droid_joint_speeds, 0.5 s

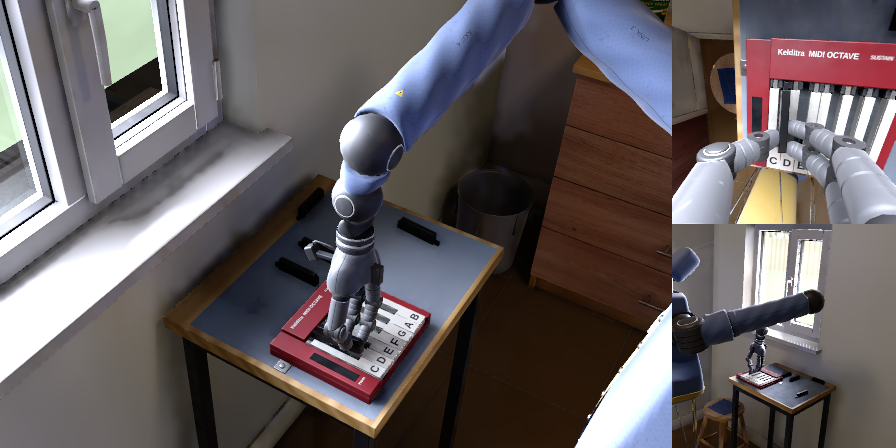R joints 107 18 -112 118 -61 12 -94, 585 68 63, -10 12 -99, 22 -97 -14, 7, tips 0 -16 176, 15 13 178, -15 13 178. Torso joints 595. Base. Camera -25 773 1098, 52 -56 -65, -72 -69 2

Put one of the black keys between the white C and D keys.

[0.05, -0.23, -0.05, -0.08, -0.17, 0.03, 0.08, 1.00, 0.000, 0.000, 0.000, 0.000, 0.000, 0.000, 0.000, 0.000, 0.000, 0.000, 0.000, 0.000, -0.002]
